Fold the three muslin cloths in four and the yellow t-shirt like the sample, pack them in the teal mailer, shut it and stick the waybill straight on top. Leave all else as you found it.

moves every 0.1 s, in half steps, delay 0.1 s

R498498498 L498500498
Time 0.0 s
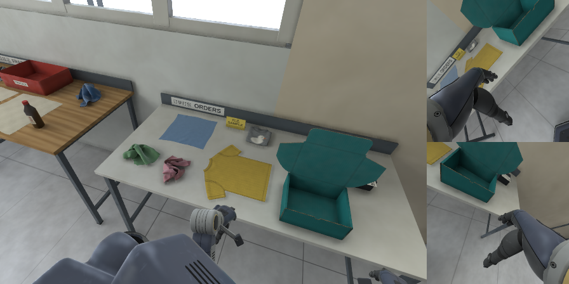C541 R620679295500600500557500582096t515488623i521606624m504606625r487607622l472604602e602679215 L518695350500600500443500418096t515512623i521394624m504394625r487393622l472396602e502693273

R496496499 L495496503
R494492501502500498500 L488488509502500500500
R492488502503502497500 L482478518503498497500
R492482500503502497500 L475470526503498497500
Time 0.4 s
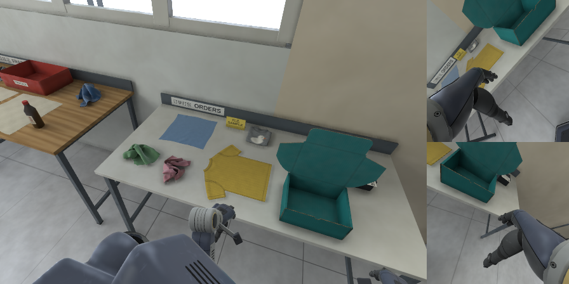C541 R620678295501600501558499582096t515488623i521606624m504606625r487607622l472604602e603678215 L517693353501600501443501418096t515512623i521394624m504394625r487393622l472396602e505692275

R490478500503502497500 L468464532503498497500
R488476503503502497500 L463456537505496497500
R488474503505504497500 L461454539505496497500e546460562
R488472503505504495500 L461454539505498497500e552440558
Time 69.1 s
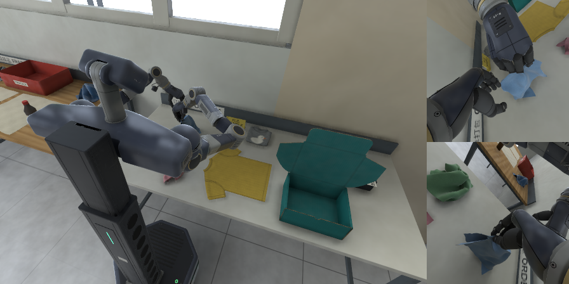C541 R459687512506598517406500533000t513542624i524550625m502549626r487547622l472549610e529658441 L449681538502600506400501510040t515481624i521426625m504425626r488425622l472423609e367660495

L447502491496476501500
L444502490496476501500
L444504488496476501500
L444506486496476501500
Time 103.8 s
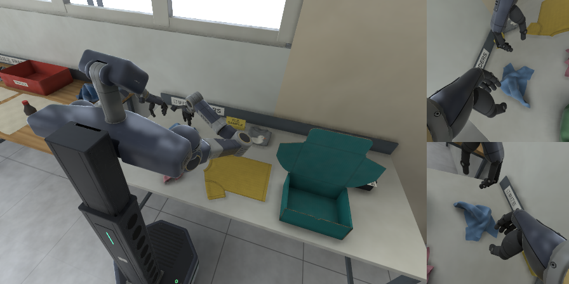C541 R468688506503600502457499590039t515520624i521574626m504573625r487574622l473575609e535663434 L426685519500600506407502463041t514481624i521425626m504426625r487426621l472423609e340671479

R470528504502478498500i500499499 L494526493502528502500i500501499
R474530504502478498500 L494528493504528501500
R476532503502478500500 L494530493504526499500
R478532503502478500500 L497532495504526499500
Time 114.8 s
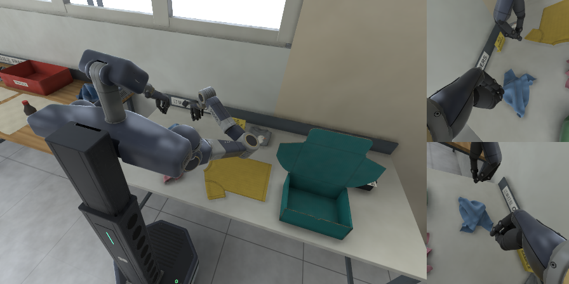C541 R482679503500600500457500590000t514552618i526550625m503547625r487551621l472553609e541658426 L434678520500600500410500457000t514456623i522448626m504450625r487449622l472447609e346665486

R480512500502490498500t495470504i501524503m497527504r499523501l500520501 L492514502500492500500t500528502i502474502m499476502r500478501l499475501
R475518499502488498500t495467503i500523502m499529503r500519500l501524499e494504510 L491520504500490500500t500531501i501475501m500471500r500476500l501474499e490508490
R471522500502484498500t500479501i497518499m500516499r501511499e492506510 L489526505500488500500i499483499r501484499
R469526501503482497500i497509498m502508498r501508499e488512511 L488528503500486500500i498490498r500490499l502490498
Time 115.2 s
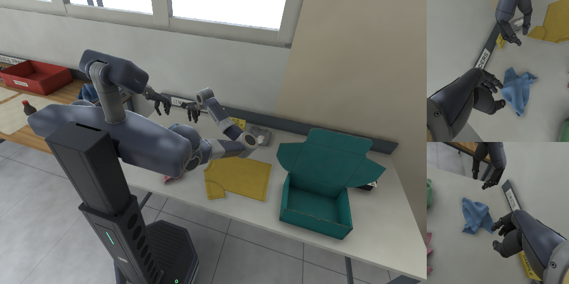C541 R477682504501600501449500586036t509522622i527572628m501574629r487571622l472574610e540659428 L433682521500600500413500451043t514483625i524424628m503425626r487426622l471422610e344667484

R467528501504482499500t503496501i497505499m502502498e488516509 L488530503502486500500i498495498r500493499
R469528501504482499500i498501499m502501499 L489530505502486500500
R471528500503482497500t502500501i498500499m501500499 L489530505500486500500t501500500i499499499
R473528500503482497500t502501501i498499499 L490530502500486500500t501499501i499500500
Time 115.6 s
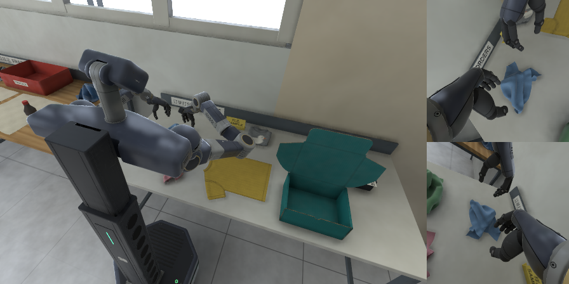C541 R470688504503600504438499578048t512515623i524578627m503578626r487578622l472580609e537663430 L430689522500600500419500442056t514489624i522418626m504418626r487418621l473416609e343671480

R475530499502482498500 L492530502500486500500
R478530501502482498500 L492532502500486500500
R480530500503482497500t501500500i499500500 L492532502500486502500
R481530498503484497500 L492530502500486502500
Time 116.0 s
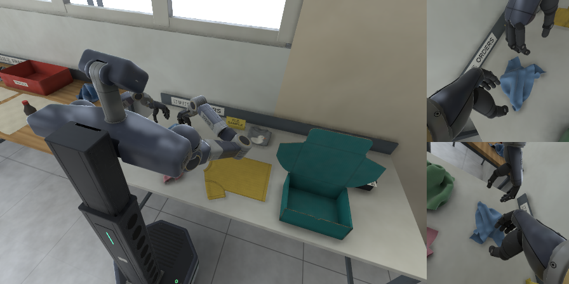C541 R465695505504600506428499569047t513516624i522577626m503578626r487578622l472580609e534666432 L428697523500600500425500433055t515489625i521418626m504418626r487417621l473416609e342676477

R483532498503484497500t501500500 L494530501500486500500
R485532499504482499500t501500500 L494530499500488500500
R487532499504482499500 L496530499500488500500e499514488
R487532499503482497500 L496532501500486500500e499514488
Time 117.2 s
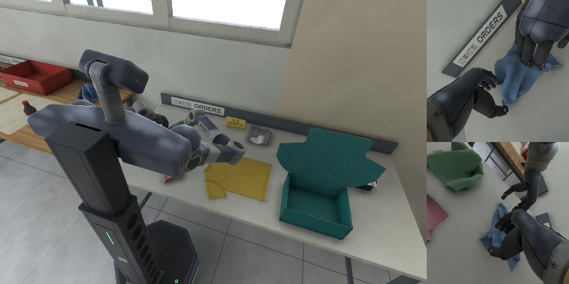C541 R459717506505599512409500541047t515516624i521577626m503578626r487578622l472580609e530674431 L426717524500600500443500418055t515488625i521418626m504418626r487417621l473416609e343687468

R502522498 L499518496
R500516498 L500512498
R500514498 L500512498
R500514498 L500514498
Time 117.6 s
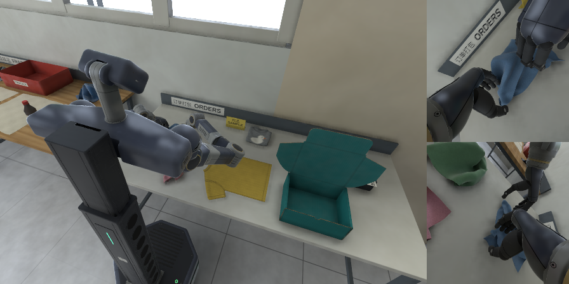C541 R459723506505599512409500541047t515516624i521577626m503578626r487578622l472580609e528677430 L426722524500600500443500418055t515488625i521418626m504418626r487417621l473416609e344689465

R500514498 L502514498
R500512498 L502512498
R500508498 L500508498
hold
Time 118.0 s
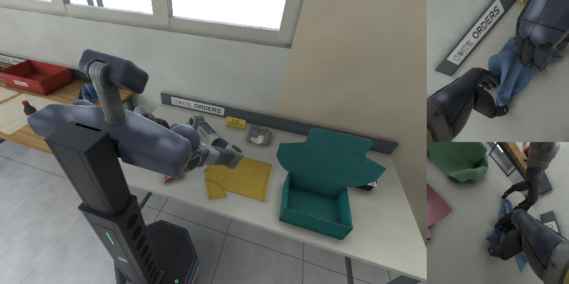C541 R459725506505599513409499541047t515516624i521577626m503578626r487578622l472580609e528678430 L426725524500600500443500418055t515488625i521418626m504418626r487417621l473416609e344690464

R502506498500500498500
Ri500501499
Rt500504500i500495499m501495499r500496500l500495500 Lt500497500i500504500m500504500r500504500l500505500
Rt500512500i500488500m501487499r500488500l500487500 Lt500489500i500512500m500512500r500512500l500513500
Ri500489500r500488500 Lm500512500l500513500
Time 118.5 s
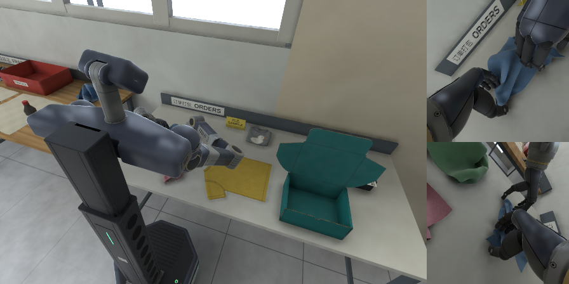C541 R459725506505599513409499541040t514519624i521575625m504573625r487574622l472574609e528679429 L426725524501600500443501418048t515485625i521421626m504422626r487421621l473421609e344691464

Rt501511500i500489500m500488500r500488500l500489500 Lt500489500i500513500m500513500r500512500l500512500
Rt500508500i500494500m500496500r500495500 Lt500489500i500513500m500511500r500512500l500507500
Rt500502500i500495500m500496500r500496500 Lt500489500i500507500m500506500r500506500l500505500
Rt500503500i500494500 Lt500495499i500507499m500505499r500505500l500505500
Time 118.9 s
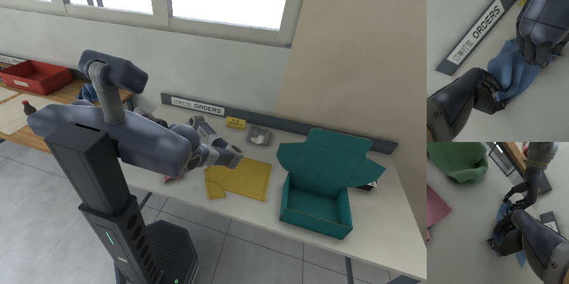C541 R459725506505599513409499541020t515530624i521567626m504563625r487563622l472564609e528679429 L426725524501600500443501418023t515473625i521435626m504436626r487435621l472433609e344691464

Rt500499500i500498499m499500500r500496500l500497500 Lm500501499r500504500l500505500
Rt501505499i500495499m500499500r500496500 Lt500496498i500506499m500503499r500509500l500509500
Rt501508498i500494498m500498499r500496500l500496500 Lt501491498i499507499m500503500
hold
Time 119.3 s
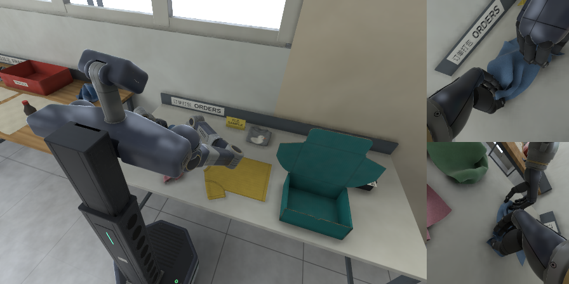C541 R459725506505599513409499541017t515532624i521566625m504562625r487559622l472561609e528679429 L426725524501600500443500418014t515469624i521440625m504439625r487442622l472440609e344691464

Ri500495499
Rm500499500 Lt500496499i500503499m500503499r500501500l500501500
Lt499498500i500502500r500502500l500501500
Rt500501500i500498500m500499500 Lt499500500i500501500m500502500
Rr500499500 Ll500501500
Rt500502500i500498500m500499500l500499500 Lr500501500l500502500
Ri500497500m500498500 Lt500501500r500501500
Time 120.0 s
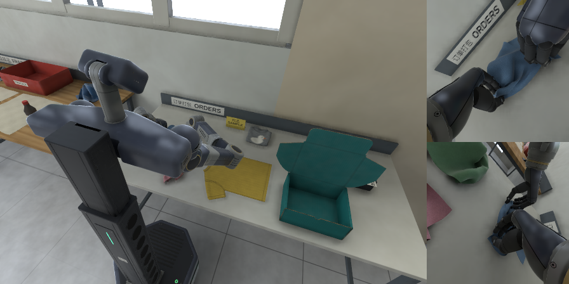C541 R459725506505599513409499541004t516540622i521560625m504558624r487556622l472558609e528679429 L426725524500600500443500418007t515465623i520444625m504442625r487448621l472446609e344690464

Rr500499500
Rt499500500i500498500r500499500l500499500 Lt500501501
Rt499498501r500498500l500498500
Rt499497501
Rt500497501i501500500 Lm500501500r500501500
Rm500500501r500499500 Ll500501500
Rt500498501
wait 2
Rr500499500l501499500
Rt500502499i499498500m500499499 Lt500497499i500502500m500501500
Rt501506498i499496499m500497499 Lt500492498i500504499m501503499
Rt501507498 Lt500491497i500505499r500501500
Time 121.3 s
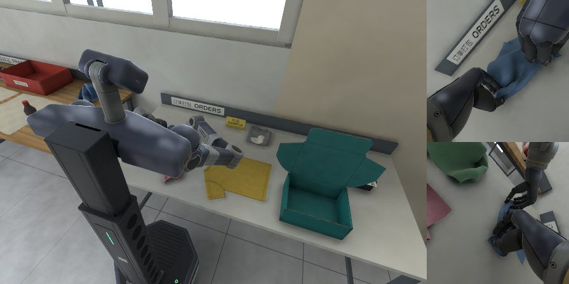C541 R459725506505599513409499541007t515537624i521560625m504557625r487553622l473556609e528679430 L426725524500600500443500418006t516465624i520445625m504443625r487449621l472447609e344690464

Ri500496499
Lt500494498l501501500
hold
Rt500503499l500499500
Lm500502500
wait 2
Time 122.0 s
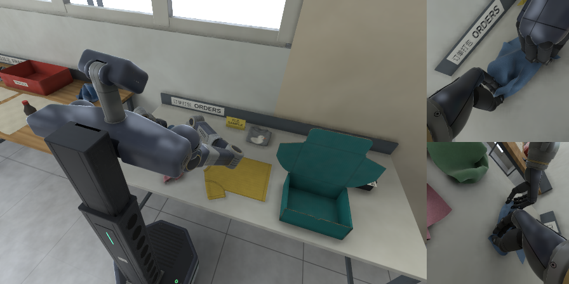C541 R459726506505599513409499541001t516541623i521557624m504556625r487553622l473554609e528679430 L426725524501600500443500418001t516462623i521446625m504445625r487450621l473448609e344690464

Lr500501500
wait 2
R503498497 L502494498
R505490497498502498500 L502486498
R506476499498506500500r500499500 L502476500e498484517
R506466499500508500500t499502500 L500468498
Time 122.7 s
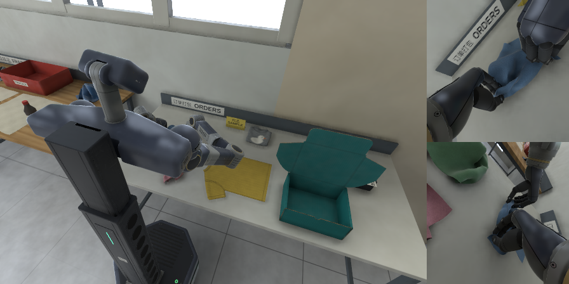C541 R460724506506599512409500542000t516541623i521557624m504556625r487553622l473554609e528678430 L426723524500600500443500418001t516462623i521446625m504445625r487451621l473448609e344690465

R508462498498508500500t499499500i500500501 L501464496
R508462498498508502500 L502466498
R508464498498508502500i500499500m500499500l500499500e511480504 L502466498
R508466498498508500500 L502468498
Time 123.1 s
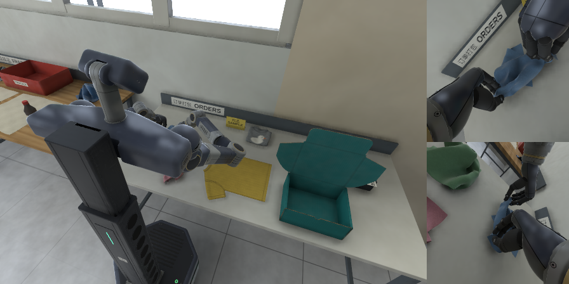C541 R461716506505599511412499548001t516540623i521557625m504555625r487552622l473554609e530675430 L426716524500600500443500418001t516462623i521446625m504445625r487451621l473448609e343687468

R506472499498506500500 L500474498
R504480499498504500500 L500482498
R502490498 L502490498
hold
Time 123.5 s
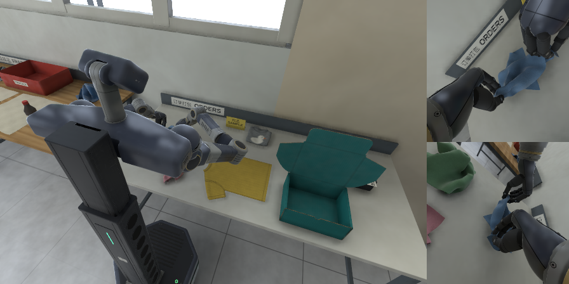C541 R463711506505599509414500552001t515540623i521556625m504555625r487552622l473553609e531672431 L426711524500600500443500418001t516462623i521446625m504445625r487451621l473448609e343685470

L500498498
hold
R500498498500502500500 L500498498
R504490499500504502500 L502490498
R508482498501504504500 L504482499502502500500
R512472499501508504500 L508470498503502497500
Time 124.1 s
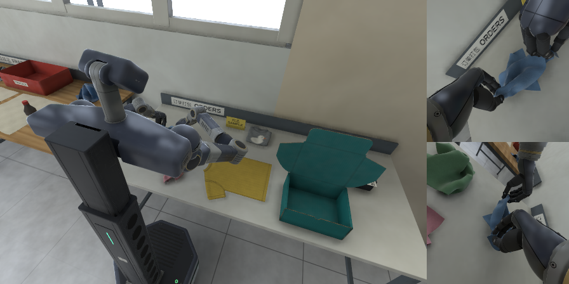C541 R463710506505599509415500553001t515540623i521556625m504555625r487552622l473553609e532672431 L426710524500600500443500418001t516462623i521446625m504445625r487451621l473448609e343684471

R516462500501512506500 L509460496505502497500
R520452500502514508500 L509452496507504496500i500504498
R522446499500514508500 L511448495507506494500e498480517
R522446499500516508500 L511444495507504494500i500504499e498476521
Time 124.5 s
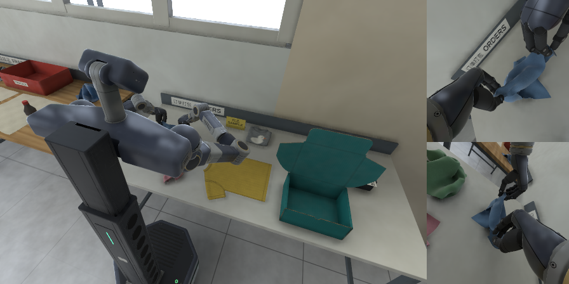C541 R466702506501600509420495559001t515540623i521556625m504555625r487552622l473553609e534671429 L428702524503600504441505419001t516462623i521446625m504445625r487451621l473448609e344682473

R520444500500516510500 L511444494507504494500e500480518
R518444498500516510500 L509444494509504494500e501480514
R520444498500516508500 L509444494509506494500m500502499
R518444496502516508500e515480493 L509444494507506494500t500494498l500501500
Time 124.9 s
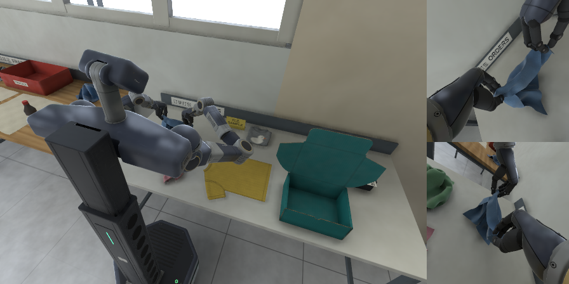C541 R470690506495599510428490569001t515540623i521556625m504555625r487552622l473553609e537667427 L431690523507599510439512422001t516462623i521446625m504445625r487451621l473448609e343677477

R515446493504516509500e514482491 L509444494507504494500
R515444493506516509500 L507444492508504492500
R514444491510516508500 L507444492508504492500
R514444491512518508500 L505444493510504492500
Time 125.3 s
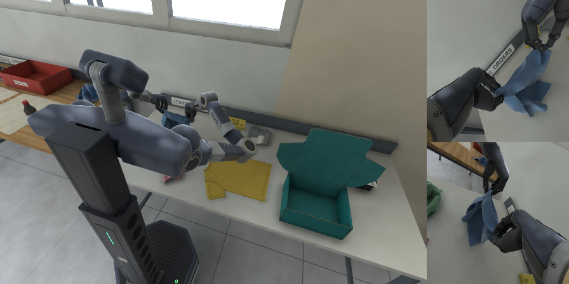C541 R474678506490599513438483576001t515540623i521556625m504555625r487552622l473553609e540664424 L433678523513598515437520425001t516462623i521446625m504445625r487451621l473449609e344673480

R514444491514518507500 L506444490510504492500
R514444491514518507500 L506444490510504490500e498480509
R512444491512516508500 L506444490510504490500
R510444492512516508500e512484489 L504444489508504492500
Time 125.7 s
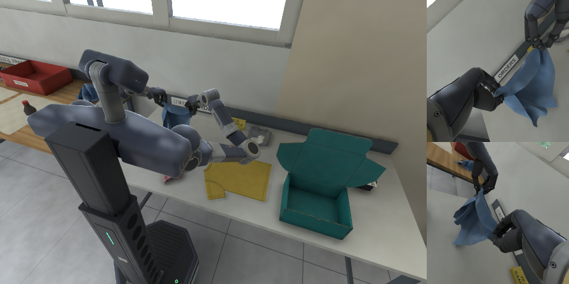C541 R478664504487596526451471582001t515540623i521556625m504555625r487552622l473553609e543662420 L435664521521595523436531429001t516462623i521446625m504445625r487451621l473449609e343668483

R510444492512516508500 L504446489508504492500
R511448494512516508500 L502450489508504492500
R507456494511514506500 L502456491508504492500
R503468495507510505500 L500468492
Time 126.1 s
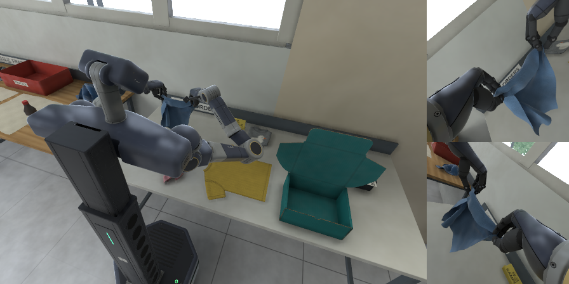C541 R480654504485593535462462584001t515540623i521556625m504555625r487552622l473553609e545659419 L436654520527592528436538433001t516462623i521446625m504445625r487451621l473449609e344665484

R503478495505506503500 L501478494503502497500
R501488496 L499488496
L500496498
R500498498
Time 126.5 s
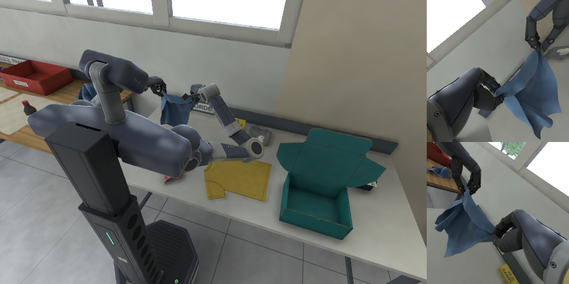C541 R480649503485591539468458585001t515540623i521556625m504555625r487552622l473553609e545658418 L436648519529591530436542435001t516462623i521446625m504445625r487451621l473449609e344664485

hold
hold
hold
hold
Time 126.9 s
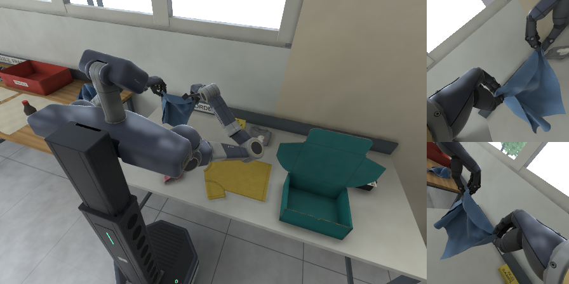C541 R480649503485591539467458585001t515540623i521556625m504555625r487552622l473553609e545658418 L436649519529591530436542435001t516462623i521446625m504445625r487451621l473449609e344664485

R500500498500502500500
hold
hold
hold
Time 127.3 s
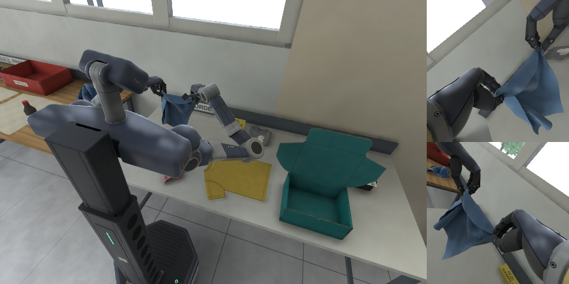C541 R480649503485591539468458585001t515540623i521556625m504555625r487552622l473553609e545658418 L436649519529591530436542435001t516462623i521446625m504445625r487451621l473449609e344664485

hold
hold
hold
hold
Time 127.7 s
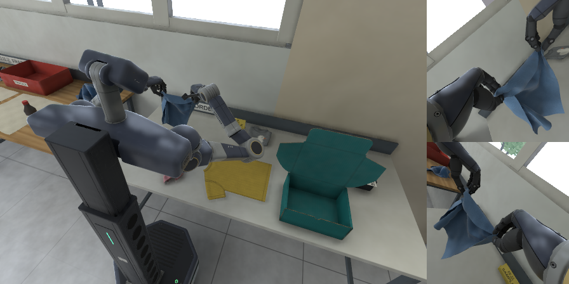C541 R480649503485591539468458585001t515540623i521556625m504555625r487552622l473553609e545658419 L436649519529591530436542435001t516462623i521446625m504445625r487451621l473449609e344664485

hold
hold
hold
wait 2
R495500487 L495498487502500500500
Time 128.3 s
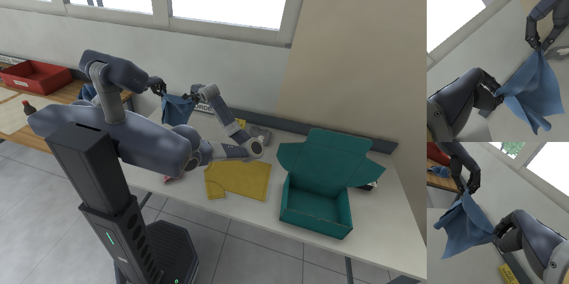C541 R480649503485591539468458585001t515540623i521556625m504555625r487552622l473553609e545658419 L436649519529591530436542435001t516462623i521446625m504445625r487451621l473449609e344664485

R492500473502500500500 L490500474
R487502460e506508480 L487502460502500498500e485508489
R483504452502500502500e507510476 L485504452502500498500e482510485
R483508449504500501500e504516472 L483508449502500498500e484516483
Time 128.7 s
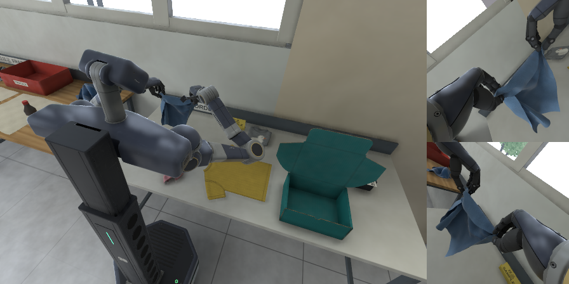C541 R478649497485590540468457584001t515540623i521556625m504555625r487552622l473553609e546660415 L434649513531590531437543436001t516462623i521446625m504445625r487451621l473449609e341665483

R483512450504500501500e502522473 L483512450503500497500e485522479
R487516460502500502500e499524478 L485514460503500497500
R490516472502498502500e498524480 L490516472
R495518487e497518484 L495518485
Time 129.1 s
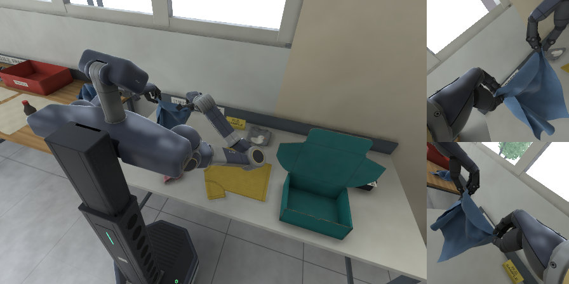C541 R475652489484589543469454583001t515540623i521556625m504555625r487552622l473553609e546663410 L431651504532589533438546437001t516462623i521446625m504445625r487451621l473449609e339669479

R500520498498500500500 L502520498
R505524511496500499500 L505524513497500503500
R507528523495500497500 L507528523495500505500
R509532533493500497500 L511530532497500505500
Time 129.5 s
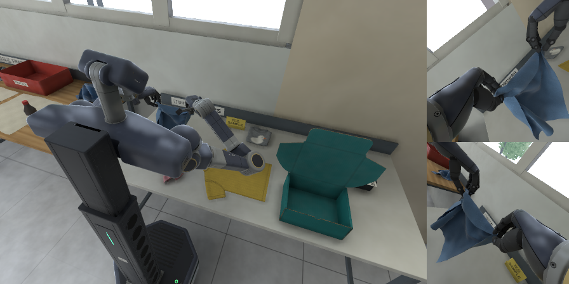C541 R476657489484589542468455584001t515540623i521556625m504555625r487552622l473553609e545668409 L431657505531590531437544436001t516462623i521446625m504445625r487451621l473449609e339674476

R512532538493500497500 L514532536497500503500
R513534540495500497500 L514534538497500503500
R515536540495500497500 L515536540497500503500
R514534538496500499500 L514536538495500505500e507508503
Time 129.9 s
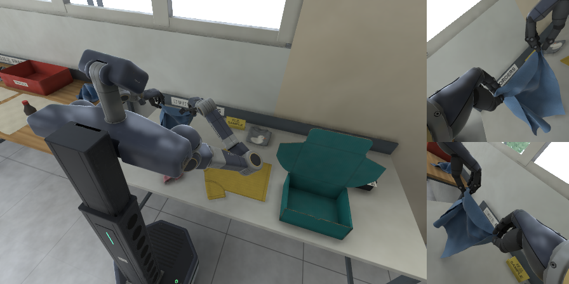C541 R478665498486592537467460586001t515540623i521556625m504555625r487552622l473553609e543670411 L434665513528592529436540435001t516462623i521446625m504445625r487451621l473449609e341677476

R512534534496500499500 L512536536e507502503
R509534533496502499500 L511534532497500503500
R509534531495502497500 L510532528497498503500
R508532529497502497500e496500509 L510532526497498503500
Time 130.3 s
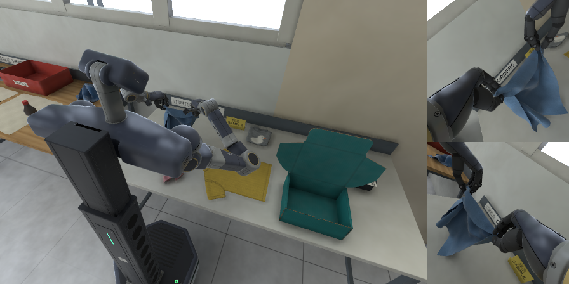C541 R481673506487593533467464587001t515540623i521556625m504555625r487552622l473553609e542671414 L437673521525593525435536433001t516462623i521446625m504445625r487451621l473449609e343678476

R510532526498502498500 L510534526497498503500
R510534526496502499500 L510536526497498505500
R510536526496502499500 L510536526
R508536527496502499500 L510536526498498502500
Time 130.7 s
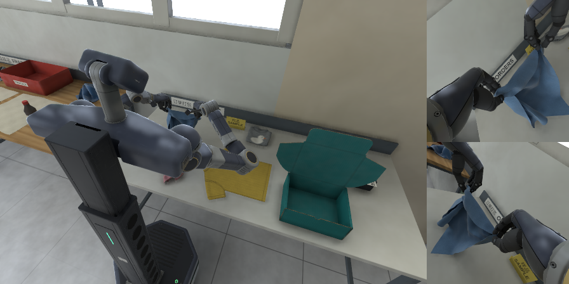C541 R483681512489595530468468589001t515540623i521556625m504555625r487552622l473553609e540672416 L440681527522595523435532431001t516462623i521446625m504445625r487451621l473449609e346680476

R508536527495502497500 L510534526497498503500
R508534527495502497500 L510534526497498503500
R510534526 L510536526497498503500
R508536527498502498500 L510536526497498503500
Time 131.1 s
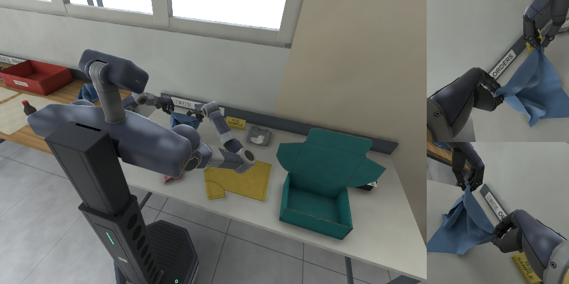C541 R486689519491596527469471591001t515540623i521556625m504555625r487552622l473553609e538674419 L442689534520596521435529430001t516462623i521446625m504445625r487451621l473449609e349681477

R510536526496502499500 L510534526497498503500e512498510
R508534527495502497500 L510534526497498505500e513494512
R510534528495502497500 L510534528e515498511
R508534529496502499500e492496520 L510536528498498502500
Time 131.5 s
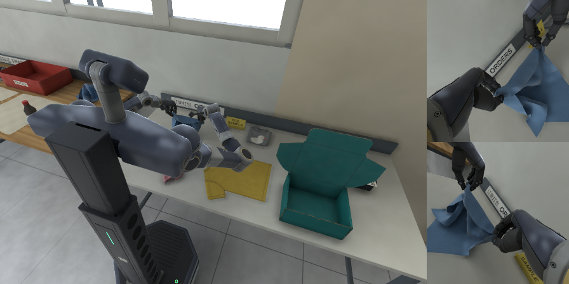C541 R488697525492597524469475592001t515540623i521556625m504555625r487552622l473553609e536674423 L444697540517597518435525428001t516462623i521446625m504445625r487451621l473449609e352681480

R510534526 L508536527497498503500
R510536526498502498500 L510534526498498502500
R508538527498502498500 L510536526498498502500
R508536529498502498500 L510538526498498502500
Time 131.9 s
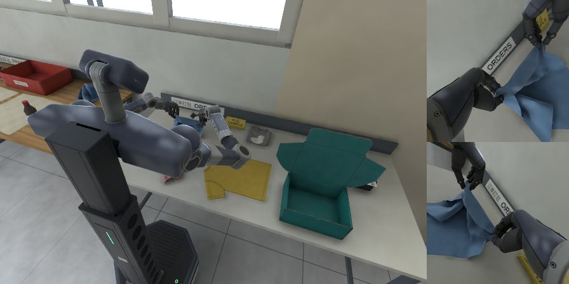C541 R490705531493597521470478593001t515540623i521556625m504555625r487552622l473553609e534674426 L446704546515598516435522427001t516462623i521446625m504445625r487451621l473449609e355681481

R510536528498504498500 L508538529498496502500
R510534528498504498500 L510536528498496502500
R510532528498502498500 L510532528498498502500
R511528530498502498500 L511526530498498500500
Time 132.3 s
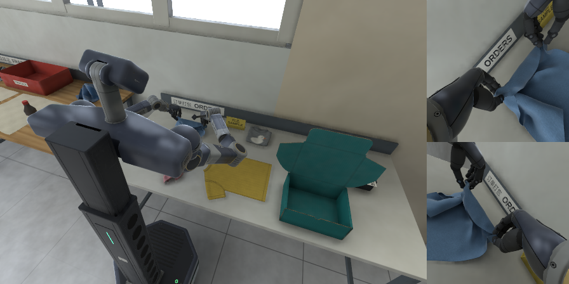C541 R492714538494598518472481594001t515540623i521556625m504555625r487552622l473553609e529675432 L449714553512598515437519425001t516462623i521446625m504445625r487451621l473449609e362681483

R511524532498502498500 L511524532498498500500
R512520534 L512520534
R512518536e477486534 L512518536e531480520
R512514534 L512514534
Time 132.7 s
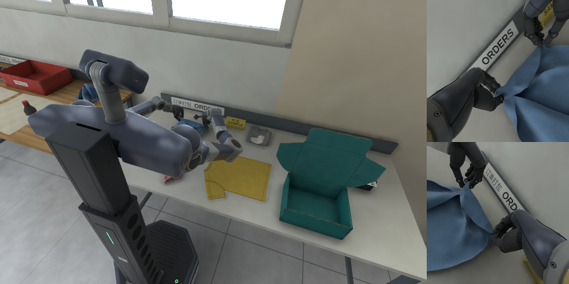C541 R495720546495598517473483595001t515540623i521556625m504555625r487552622l473553609e524673438 L452720561511598513437517424001t516462623i521446625m504445625r487451621l473449609e368678487

R511510530t500502500 L511510532
R507506523t500501500 L507506523500498500500
R505502515 L505500515
L503500505
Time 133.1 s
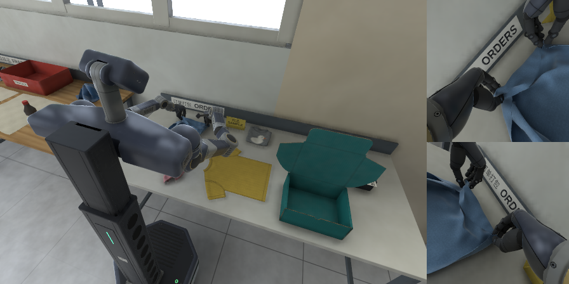C541 R497722552495598517473482595000t515540623i521556625m504555625r487552622l473553609e521671442 L454722567511599513437517424001t516462623i521446625m504445625r487451621l473449609e372676489

R500498500 L500500500
hold
hold
hold
